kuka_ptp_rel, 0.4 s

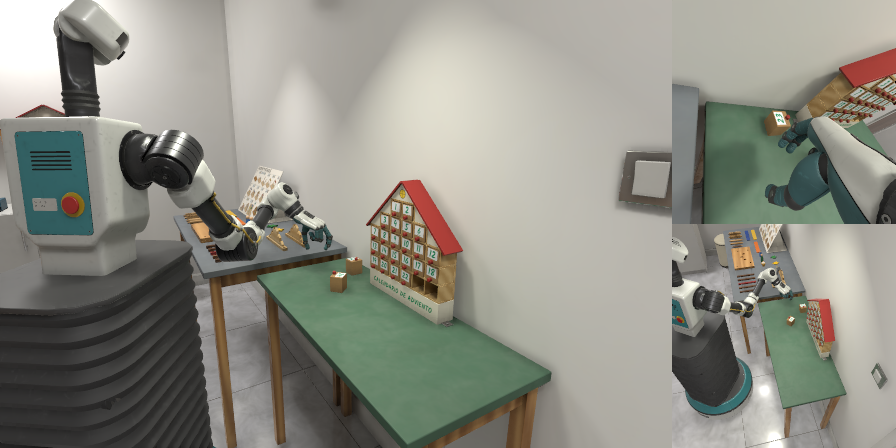R joints 40 7 70 -36 -101 83, 551 -400 103, 5 -6 -100, -8 -100 6, 53, tips 15 13 125, 24 81 125, 7 81 125, -10 41 66, -21 39 60. Torso joints 284. Base. Camera -723 -605 506, 96 10 -24, 10 -99 -2

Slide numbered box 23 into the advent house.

PTP_REL {A1 4.62, A2 4.46, A3 -9.92, A4 0.63, A5 5.50, A6 -17.53}
GRIP(53.5)
